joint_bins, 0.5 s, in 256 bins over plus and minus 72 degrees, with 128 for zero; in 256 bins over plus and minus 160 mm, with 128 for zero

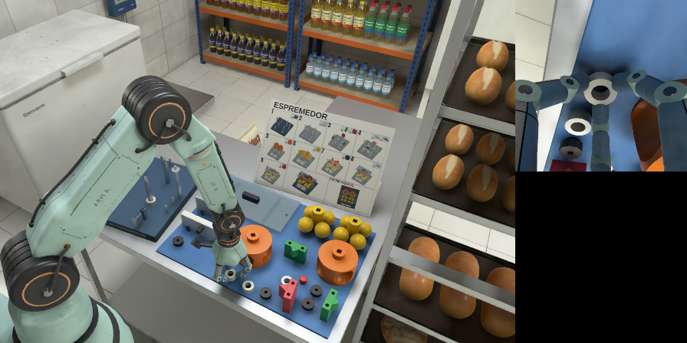R joints 27 36 123 14 14 -31, 335 -185 27, 0 0 -100, 99 -16 0, 24, tips 0 -21 145, 17 10 145, -17 9 144. Torso joints 273. Base. Camera -236 -592 1022, 65 37 -66, 50 -87 1

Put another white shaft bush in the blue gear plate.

115 108 129 114 146 155 17 128 128 128 128 128 128 128 128 128 128 128 128 128
